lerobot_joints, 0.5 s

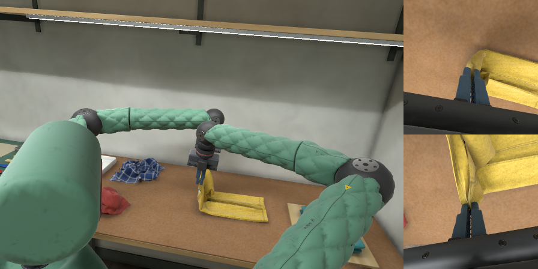R joints 111 23 -99 103 107 -77 54, 713 91 146, 4 12 -99, 40 -91 -9, 4. L joints 105 33 -97 87 105 -99 -103, 845 144 146, -12 6 -99, 40 -91 -10, 4. Torso joints 448. Base. Camera -97 -348 680, 82 45 -35, 50 -86 7
{"right_j1.pos": 110.7, "right_j2.pos": 22.6, "right_j3.pos": -99.3, "right_j4.pos": 102.8, "right_j5.pos": 106.8, "right_j6.pos": -77.2, "right_j7.pos": 54.4, "right_grip.pos": 4, "left_j1.pos": 104.8, "left_j2.pos": 33.0, "left_j3.pos": -96.5, "left_j4.pos": 86.5, "left_j5.pos": 105.1, "left_j6.pos": -98.8, "left_j7.pos": -102.8, "left_grip.pos": 3, "t1.pos": 448.0, "forward.pos": 0.0, "left.pos": 0.0, "turn_left.pos": 0.0}

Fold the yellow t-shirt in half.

{"right_j1.pos": 109.4, "right_j2.pos": 29.5, "right_j3.pos": -97.3, "right_j4.pos": 102.1, "right_j5.pos": 110.2, "right_j6.pos": -76.6, "right_j7.pos": 47.0, "right_grip.pos": 0, "left_j1.pos": 106.0, "left_j2.pos": 23.9, "left_j3.pos": -97.8, "left_j4.pos": 77.7, "left_j5.pos": 105.3, "left_j6.pos": -104.3, "left_j7.pos": -103.0, "left_grip.pos": 0, "t1.pos": 448.1, "forward.pos": -0.1, "left.pos": 0.1, "turn_left.pos": 0.1}
